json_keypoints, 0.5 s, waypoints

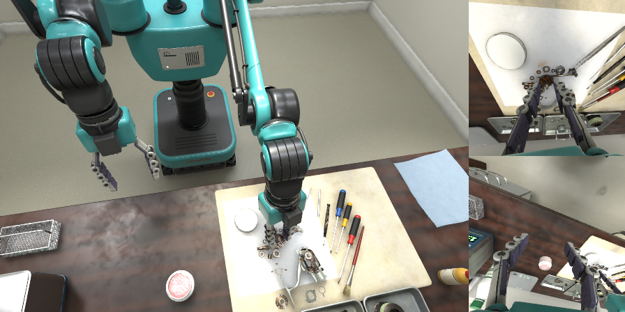R 709 -125 944, 25 3 -97, -16 99 -1, 76. L 866 181 843, 31 8 -95, -25 97 0, 28. Camera 960 29 1436, -48 13 -87, 18 98 4
{"right": {"points": [678.7, -128.6, 1060.2, 716.4, -172.6, 944.5, 701.2, -77.5, 943.5]}, "left": {"points": [828.5, 170.8, 956.5, 859.6, 204.1, 842.9, 871.8, 157.6, 842.8]}}

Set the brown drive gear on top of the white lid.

{"right": {"points": [678.8, -128.5, 1060.1, 716.4, -172.5, 944.5, 701.2, -77.5, 943.5]}, "left": {"points": [828.8, 170.9, 955.0, 863.5, 190.6, 841.4, 868.6, 171.3, 841.4]}}
